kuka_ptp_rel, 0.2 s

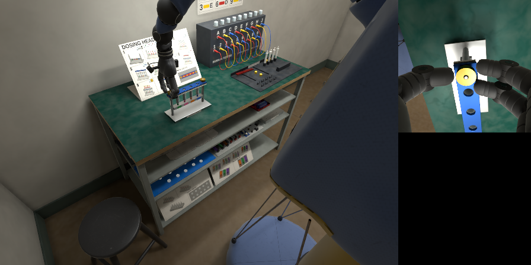R joints 130 -7 -146 102 -25 29 -150, 727 95 940, -1 -1 -100, 97 -25 0, 26, tips 0 -25 159, 15 23 160, -15 23 160. Torso joints 668. Base. Camera 25 554 1474, 54 -49 -68, -67 -74 -1

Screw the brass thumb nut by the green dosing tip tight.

PTP_REL {A1 -0.55, A2 0.79, A3 1.04, A4 -0.07, A5 -1.58, A6 -0.21, A7 -0.01}
GRIP(16.2)
SET_thumb({thumb_x 0.0, thumb_y 3.4, thumb_z 0.0})
SET_index({index_x 0.0, index_y -4.4, index_z -0.3})
SET_middle({middle_x 0.0, middle_y -3.8, middle_z 0.0})
